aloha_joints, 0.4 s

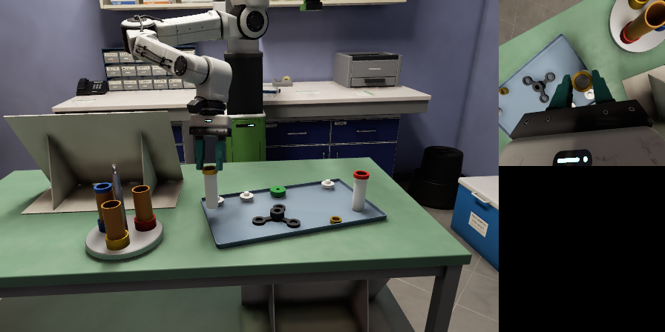R joints 68 86 -103 105 -115 67 57, 814 -132 150, 35 -8 -93, -24 -97 0, 38. Torso joints 541. Base. Camera 1651 -83 470, -93 5 -36, 7 100 -2
[1.191, 1.498, -1.790, 1.835, -2.009, 1.164, 0.997, 0.41, 0.541, 0.000, 0.000, 0.000]

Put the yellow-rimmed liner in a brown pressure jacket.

[1.194, 1.566, -1.698, 1.590, -1.810, 1.155, 0.700, 0.30, 0.541, 0.000, 0.000, 0.000]
